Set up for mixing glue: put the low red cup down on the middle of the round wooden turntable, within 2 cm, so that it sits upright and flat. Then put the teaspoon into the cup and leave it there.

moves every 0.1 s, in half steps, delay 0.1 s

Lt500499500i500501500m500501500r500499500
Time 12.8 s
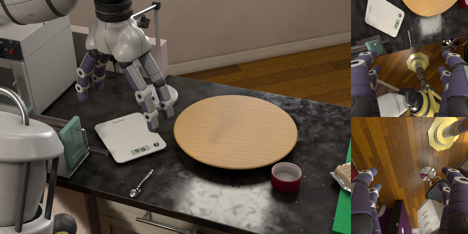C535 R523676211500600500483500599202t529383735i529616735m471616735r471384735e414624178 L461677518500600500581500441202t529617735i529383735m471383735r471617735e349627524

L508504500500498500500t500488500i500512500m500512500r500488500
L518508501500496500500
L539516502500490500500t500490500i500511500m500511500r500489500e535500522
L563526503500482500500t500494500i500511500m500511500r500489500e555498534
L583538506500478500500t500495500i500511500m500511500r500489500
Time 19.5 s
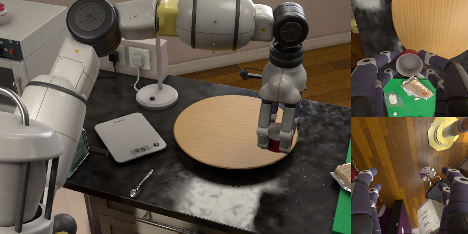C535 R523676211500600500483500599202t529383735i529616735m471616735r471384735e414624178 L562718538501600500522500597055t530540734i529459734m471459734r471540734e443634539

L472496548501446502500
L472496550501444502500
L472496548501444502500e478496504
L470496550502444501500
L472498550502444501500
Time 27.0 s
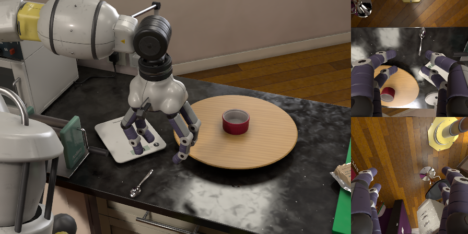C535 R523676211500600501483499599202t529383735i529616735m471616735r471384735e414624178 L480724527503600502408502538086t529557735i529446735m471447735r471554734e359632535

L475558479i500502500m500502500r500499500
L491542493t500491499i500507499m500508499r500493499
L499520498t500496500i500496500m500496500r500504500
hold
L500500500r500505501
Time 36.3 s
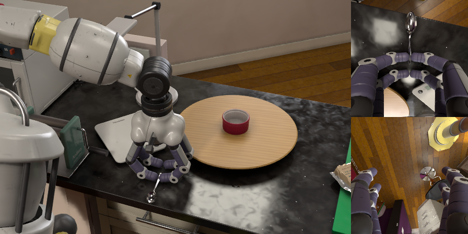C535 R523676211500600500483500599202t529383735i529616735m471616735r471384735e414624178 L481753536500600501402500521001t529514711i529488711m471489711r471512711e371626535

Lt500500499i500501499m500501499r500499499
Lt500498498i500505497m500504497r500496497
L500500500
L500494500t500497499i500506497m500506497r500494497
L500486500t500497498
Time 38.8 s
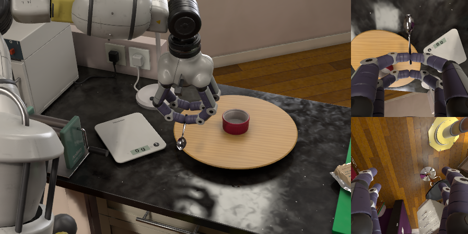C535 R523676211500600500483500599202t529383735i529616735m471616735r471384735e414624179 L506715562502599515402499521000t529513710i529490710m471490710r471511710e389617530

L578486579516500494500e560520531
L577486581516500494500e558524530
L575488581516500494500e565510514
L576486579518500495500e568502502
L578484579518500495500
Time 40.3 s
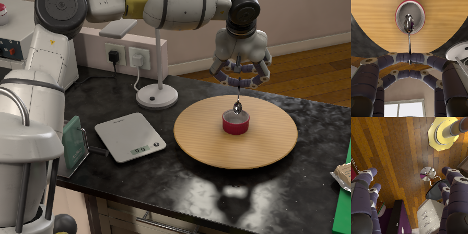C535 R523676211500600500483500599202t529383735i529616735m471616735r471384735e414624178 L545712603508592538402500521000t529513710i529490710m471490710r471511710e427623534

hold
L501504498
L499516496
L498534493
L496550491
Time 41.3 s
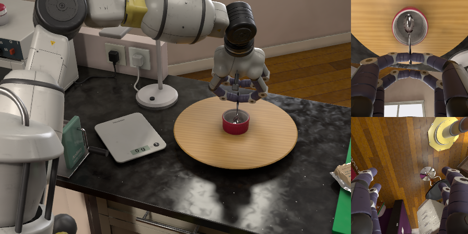C535 R523676211500600500483500599202t529383735i529616735m471616735r471384735e414624178 L544726601508592539402500521000t529513710i529490710m471490710r471511710e426624536

hold
hold
hold
L499502502
hold
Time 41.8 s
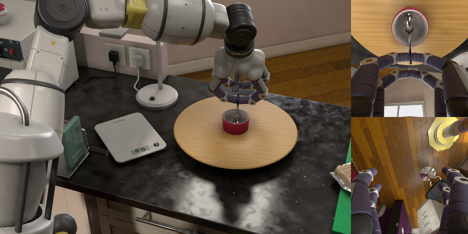C535 R523676211500600500483500599202t529383735i529616735m471616735r471384735e414624178 L544726601508592538402500521000t529513710i529490710m471490710r471511710e426625537

hold
hold
L499502502
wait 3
Lt500499500i500502499m500502499r500498499
Lt500499500i500501500m500501500r500499500
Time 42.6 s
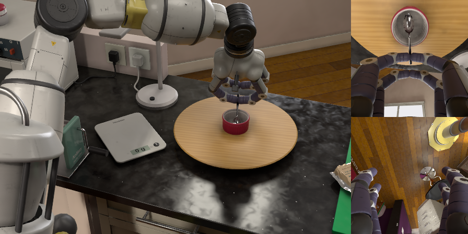C535 R523676211500600500483500599202t529383735i529616735m471616735r471384735e414624178 L544727601508592538402500521000t530513710i529490710m471490710r471511710e426625537

Lt500502500i500498500m500498500r500502500
Lt500505500i500496500m500496500r500504500
Lt500512502i500488500m500488500r500511500
Lt500519501i500479500m500480500r500519500
Lt500513500
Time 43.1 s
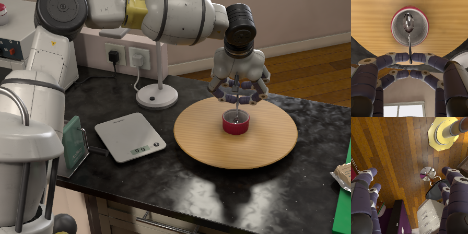C535 R523676211500600500483500599202t529383735i529616735m471616735r471384735e414624178 L544727601508592538402500521023t529526712i529478710m471477711r471523711e426625537

Lr500510500
hold
hold
hold
hold
L500492500
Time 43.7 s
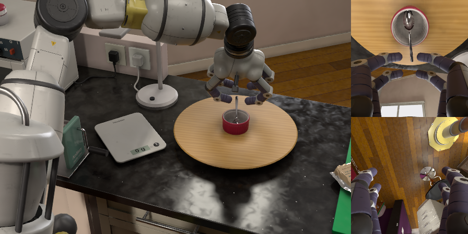C535 R523676211500600500483500599202t529383735i529616735m471616735r471384735e414624178 L544727601508592538402500521040t529532711i529467710m471468711r471533711e426625537

L500480500
L499456498
L497430495e492488492
L487410486e474498503
L472408472e461494500
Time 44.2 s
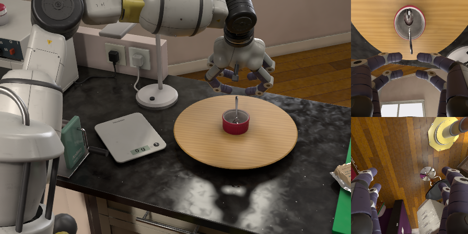C535 R523676211500600500483500599202t529383735i529616735m471616735r471384735e414624178 L543712599509592538402501521040t529532711i529467710m471468711r471533711e422623536

L462416458e454480487
L456424449
L461444454e460482487
L471466469e473504507
L483486485e487516517
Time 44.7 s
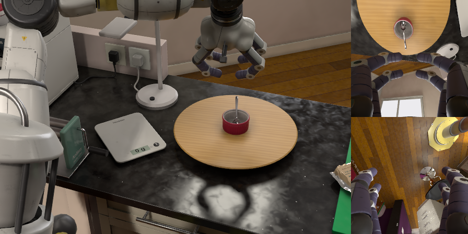C535 R523676211500600500483500599202t529383735i529616735m471616735r471384735e414624178 L533694589510592539402501521040t529532711i529467710m471468711r471533711e409620534

Le501512513
hold
L501500498
hold
hold
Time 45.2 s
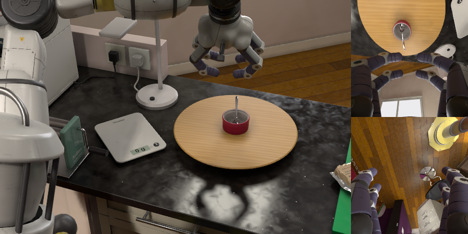C535 R523676211500600500483500599202t529383735i529616735m471616735r471384735e414624178 L532694588509592538402500521040t529532711i529467710m471468711r471533711e409621536

hold
hold
hold
hold
hold
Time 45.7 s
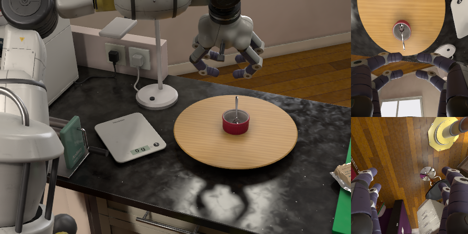C535 R523676211500600500483500599202t529383735i529616735m471616735r471384735e414624178 L532694588508592538402500521040t529532711i529467710m471468711r471533711e409621536

hold
hold
hold
hold
hold
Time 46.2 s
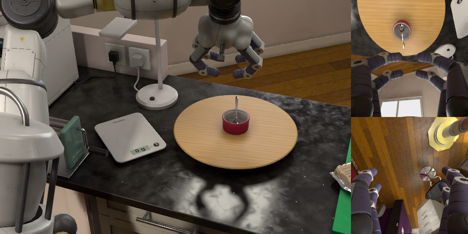C535 R523676211500600500483500599202t529383735i529616735m471616735r471384735e414624178 L532694588508592538402500521040t529532711i529467710m471468711r471533711e409621536

done
